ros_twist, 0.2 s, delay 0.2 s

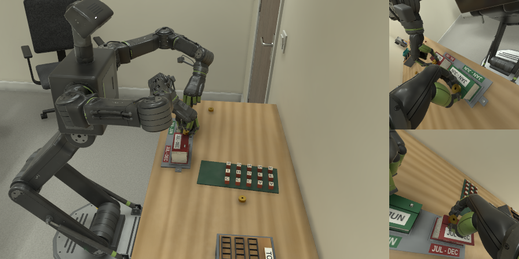R 403 -52 92, -1 1 -100, 98 -18 -1, 16, tips 13 29 124, 23 59 125, 7 62 124, -10 43 56, -22 42 51. L 404 137 92, 0 0 -100, 34 94 0, 16, tips 16 -31 124, 23 -64 126, 5 -61 124, -10 -43 56, -22 -42 51. Base. Camera 469 -1237 880, -2 84 -55, 100 5 3

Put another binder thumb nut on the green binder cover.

right_twist: {linear: {x: 0.002, y: -0.005, z: 0.001}, angular: {x: -0.02, y: -0.03, z: -1.80}}
right_gripper: {position: 0.002}
right_thumb: {thumb_x: 0.000, thumb_y: 0.000, thumb_z: 0.000}
right_index: {index_x: 0.000, index_y: 0.000, index_z: 0.000}
right_middle: {middle_x: 0.000, middle_y: 0.000, middle_z: 0.000}
right_ring: {ring_x: 0.000, ring_y: 0.000, ring_z: 0.000}
right_little: {little_x: 0.000, little_y: 0.000, little_z: 0.000}
left_twist: {linear: {x: -0.002, y: 0.003, z: 0.000}, angular: {x: -0.02, y: 0.00, z: -1.78}}
left_gripper: {position: 0.002}
left_thumb: {thumb_x: 0.000, thumb_y: 0.000, thumb_z: 0.000}
left_index: {index_x: 0.000, index_y: 0.000, index_z: 0.000}
left_middle: {middle_x: 0.000, middle_y: 0.000, middle_z: 0.000}
left_ring: {ring_x: 0.000, ring_y: 0.000, ring_z: 0.000}
left_little: {little_x: 0.000, little_y: 0.000, little_z: 0.000}
cmd_vel: {linear: {x: 0.000, y: 0.000}, angular: {z: 0.00}}
